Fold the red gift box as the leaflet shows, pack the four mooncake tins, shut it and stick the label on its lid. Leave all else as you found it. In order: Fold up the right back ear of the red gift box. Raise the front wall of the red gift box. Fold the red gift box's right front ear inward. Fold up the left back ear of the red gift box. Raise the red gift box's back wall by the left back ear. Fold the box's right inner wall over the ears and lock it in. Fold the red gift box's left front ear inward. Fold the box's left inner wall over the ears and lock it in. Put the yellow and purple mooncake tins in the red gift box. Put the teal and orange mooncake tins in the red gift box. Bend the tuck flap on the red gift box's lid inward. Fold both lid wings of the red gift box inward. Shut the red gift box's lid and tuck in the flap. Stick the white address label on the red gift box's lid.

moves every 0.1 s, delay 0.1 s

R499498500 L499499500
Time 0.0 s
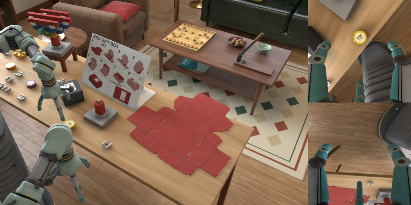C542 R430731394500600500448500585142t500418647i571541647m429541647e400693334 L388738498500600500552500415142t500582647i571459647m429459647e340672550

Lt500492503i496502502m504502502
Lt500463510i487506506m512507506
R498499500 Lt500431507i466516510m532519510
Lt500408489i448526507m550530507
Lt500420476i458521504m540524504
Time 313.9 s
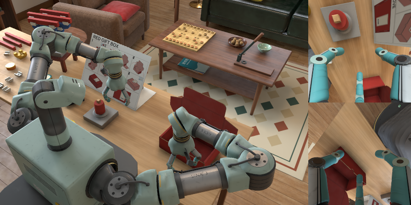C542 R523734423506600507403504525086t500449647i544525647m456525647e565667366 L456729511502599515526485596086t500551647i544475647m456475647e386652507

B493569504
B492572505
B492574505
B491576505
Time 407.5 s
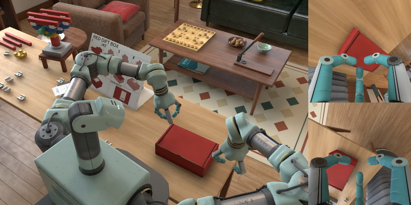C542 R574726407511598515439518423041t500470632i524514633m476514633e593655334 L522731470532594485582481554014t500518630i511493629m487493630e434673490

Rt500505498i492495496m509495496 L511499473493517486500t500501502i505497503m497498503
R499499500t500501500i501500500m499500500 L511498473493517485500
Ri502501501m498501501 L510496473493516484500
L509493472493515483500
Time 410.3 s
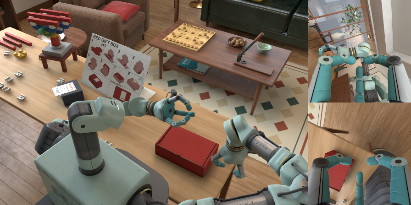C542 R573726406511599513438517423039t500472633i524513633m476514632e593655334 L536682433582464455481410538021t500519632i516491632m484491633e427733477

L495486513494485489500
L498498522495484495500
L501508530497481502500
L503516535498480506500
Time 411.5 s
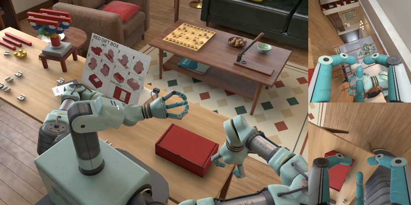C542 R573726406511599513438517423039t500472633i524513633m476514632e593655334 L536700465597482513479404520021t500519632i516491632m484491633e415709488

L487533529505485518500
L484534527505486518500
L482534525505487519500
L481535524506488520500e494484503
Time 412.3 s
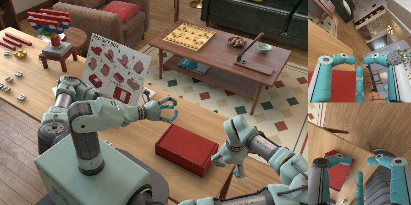C542 R573726406511599513438517423039t500472633i524513633m476514632e592654334 L526722482591516538514401507021t500519632i516491632m484491633e410700490

hold
hold
hold
B499502500
B498507500
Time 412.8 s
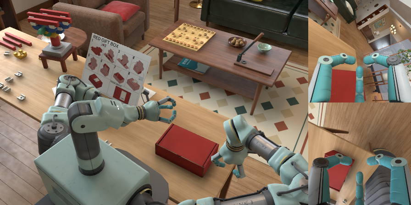C542 R573726406511599513438517423039t500472633i524513633m476514632e592654334 L526723482591517538516402506021t500519632i516491632m484491633e410699490

B497514500
L497499500 B495521501
B493528501
B491535501
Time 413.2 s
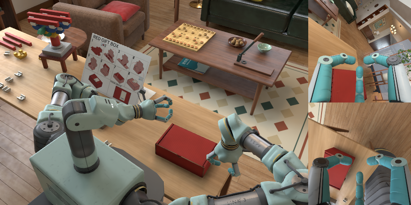C542 R566726409511599513438517423039t500472633i524513633m476514632e585654337 L519723486591517538516402506021t500519632i516491632m484491633e402700493

B490542501
B488548501
B487553502
B485558502
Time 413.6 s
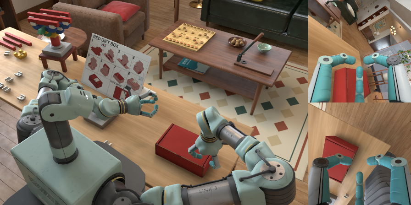C542 R548726418511599513439517423039t500472633i524513633m476514632e568654346 L500723494591517539516402507021t500519632i516491632m484491633e384700501

B484562502
B483566502
B483569502
B482572502
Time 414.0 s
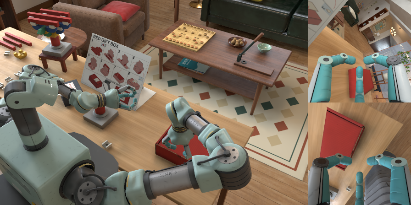C542 R523726430511599513439517422039t500472633i524513633m476514632e543654358 L475723506590517539516401507021t500519632i516491632m484491633e359700512

B482573502
B481574502
B481575502
B481575502
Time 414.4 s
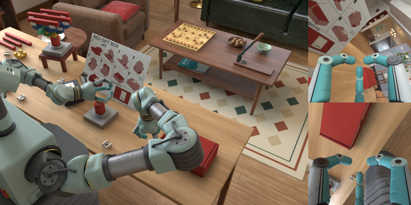C542 R494726443511599513440517422039t500472633i524513633m476514632e514654372 L446723519590517539516401507021t500519632i516491632m484491633e329700525

B482573502
B482571502
B483569502
B484566502
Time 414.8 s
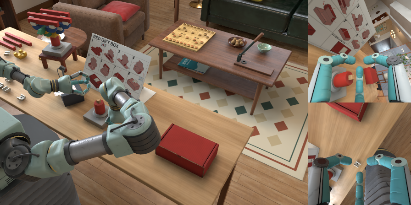C542 R466726457511599513440517422039t500472633i524513633m476514632e487654385 L417723532590517540516401507021t500519632i516491632m484491633e301700537

B485562502
B485558502
B486553501
B488547501
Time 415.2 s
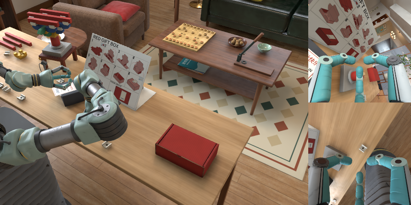C542 R443726467511599513440517421039t500472633i524513633m476514632e464654396 L393723543590517540516401507021t500519632i516491632m484491633e278700547

B490540501
B492534501
B493528501
B495521501
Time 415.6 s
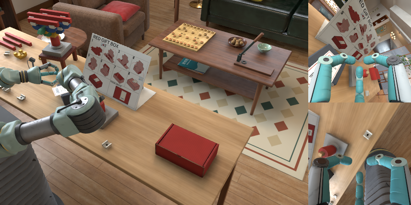C542 R429726474511599513441517421039t500472633i524513633m476514632e450654402 L379723549590517541516401507021t500519632i516491632m484491633e264700553

R500499498 B496514501
hold
hold
hold
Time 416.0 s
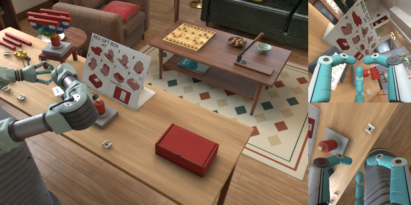C542 R425725475511599513441517421039t500472633i524513633m476514632e447654403 L375723550590517541516401507021t500519632i516491632m484491633e260700554

hold
hold
hold
L483511499500504500500
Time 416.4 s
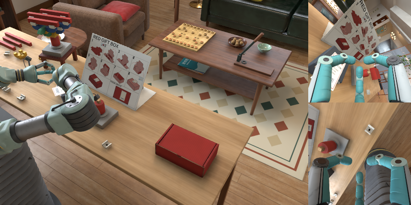C542 R426726475510599514441517421039t500472633i524513633m476514632e447654403 L376723550590517541516401507021t500519632i516491632m484491633e260700554

L468525498500508500500
L455536498500510500500
L452537497500511499500
L453537497500512499500
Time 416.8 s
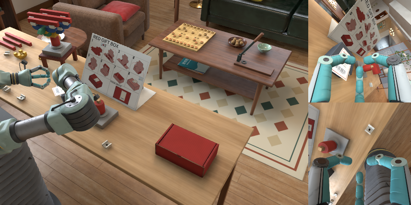C542 R426726475510599514441517421039t500472633i524513633m476514632e447654403 L364733550593517532516401506021t500519632i516491632m484491633e244703549

L457537496500511500500
L479533493500508501500
L504527488
L524522485
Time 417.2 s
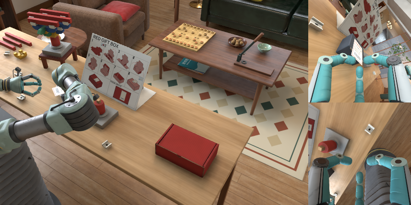C542 R425725475511599514441517421039t500472633i524513633m476514632e447654404 L355745548596517522517401504021t500519632i516491632m484491633e234708543

L529520485
L520513489
L510506494
hold
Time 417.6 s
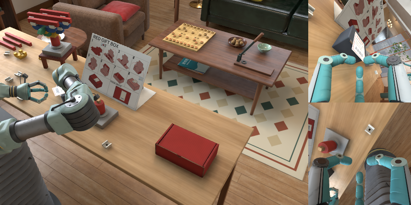C542 R426726475510599513441517421039t500472633i524513633m476514632e447654404 L362751544596517522517402504021t500519632i516491632m484491633e242714545

hold
hold
L508504502500501500500e511501504
L516510504
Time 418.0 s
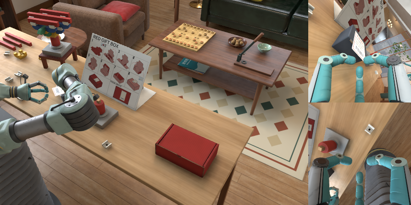C542 R426726475510599514441517421039t500472633i524513633m476514632e447654404 L363751544596517522517402504021t500519632i516491632m484491633e243714545

L521510505
L519506505
L517501504
L514499503
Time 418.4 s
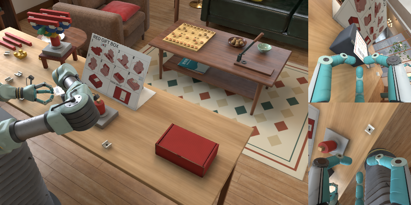C542 R426726475510599513441517421039t500472633i524513633m476514632e447654404 L370754546596517521517402504021t500519632i516491632m484491633e250716547

L510498501
hold
L501499500
Lt500496500i497502500m504502500
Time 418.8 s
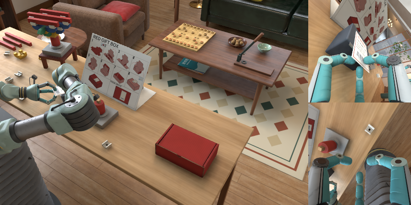C542 R426726475510599514441517421039t500472633i524513633m476514632e447654404 L372754546596517521517402504021t500519632i516491632m484491633e252716547

Lt500495500i496502500
Lt500495500i496502500m504503500
Lt500496500i496502500m504503500
Lt500496500i496503500m504503500
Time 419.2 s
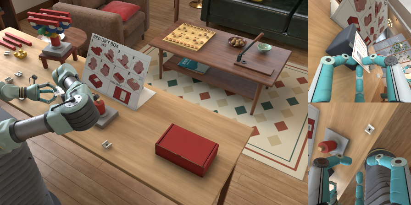C542 R426726475510599514441517421039t500472633i524513633m476514632e447654403 L372754546596517521517402504011t500514632i512493632m488493633e252717547

Lt500501500i496503500m505502500
Lt500502500i496503500m505502500
Li496502500m505502500
Li496502500m504503500
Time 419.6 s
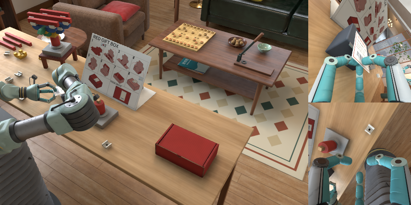C542 R426726475510599514441517421039t500472633i524513633m476514632e447654404 L372754546596517521517402504005t500515633i508496633m493496633e252716547

L500498499t500499500i499500500m501501499
Lt500494497i493503495m507504494
Lt500488493i486507488m514508487
Lt500483488i479511479m521511479
Lt500484488i478511478m522511478
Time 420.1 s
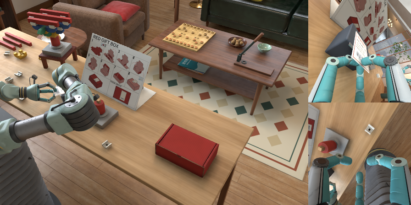C542 R426726475510599514441517421039t500472633i524513633m476514632e447654404 L373754546596517521517401504000t500512632i506498632m494499632e252716547

Lt500484488m522511478
hold
Lt500484488
L499500499
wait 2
L499499499
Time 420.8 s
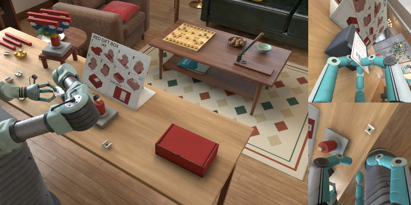C542 R426726475510599514441517421039t500472633i524513633m476514632e447654404 L373753546596517521516401504000t500511632i505498631m495499632e252716547

hold
hold
L499496499
L499493499
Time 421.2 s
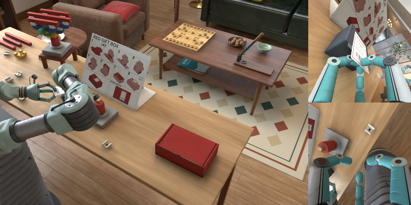C542 R426726475510599513441517421039t500472633i524513633m476514632e447654404 L373753546596517521517401504000t500511632i505498631m495499632e252716548

L499490499
L498487500
L497482500
L495477501
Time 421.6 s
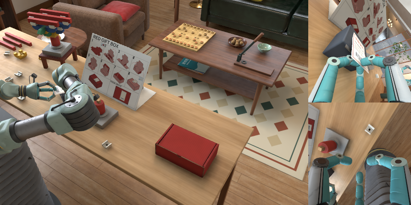C542 R426726475510599513441517421039t500472633i524513633m476514632e447654403 L373751546596517521517402504000t500511632i505498632m495498632e252714548

L495474501
L496475501
L497482500
hold
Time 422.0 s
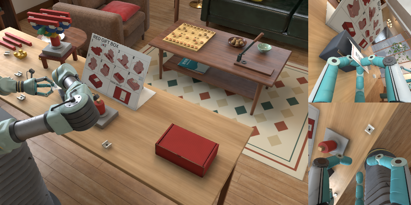C542 R426726475510599514441517421039t500472633i524513633m476514632e447654403 L371743547596517521517402504000t500511632i505498632m495498632e250708550

L499496500
hold
hold
hold
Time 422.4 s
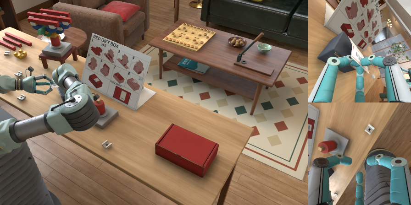C542 R426726475510599513441517421039t500472633i524513633m476514632e447654403 L371741547596517521517402504000t500511632i505498632m495498632e249708550

hold
L500498499
hold
hold
